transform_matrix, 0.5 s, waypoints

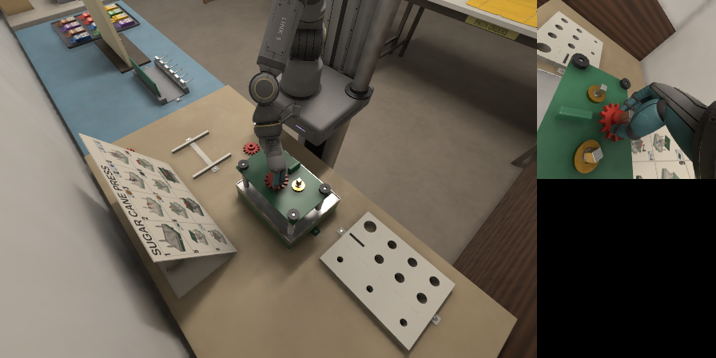R 395 218 193, 1 1 -100, 57 82 1, 25, tips 13 18 105, 18 56 106, 4 54 105. Base. Camera 654 456 718, -38 -40 -83, -71 70 -1
matrix: -0.823 0.568 0.012 0.395 0.568 0.823 0.009 0.218 -0.005 0.014 -1.000 0.193; gripper: 0.025; thumb: 0.013 0.018 0.105; index: 0.018 0.056 0.106; middle: 0.004 0.054 0.105
base: 0.000 0.000 0.000

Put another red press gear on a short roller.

matrix: -0.824 0.567 0.015 0.394 0.567 0.824 0.013 0.215 -0.005 0.019 -1.000 0.226; gripper: 0.054; thumb: 0.013 0.005 0.104; index: 0.018 0.072 0.106; middle: 0.004 0.072 0.105
